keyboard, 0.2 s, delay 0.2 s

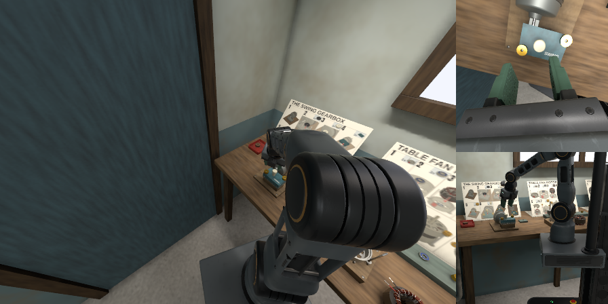R 197 478 452, 16 94 29, 87 0 -49, 46. Base. Camera 650, 0 68 74, 100 0 0

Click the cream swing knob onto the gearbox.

> a11 r8 s8 e3 z48
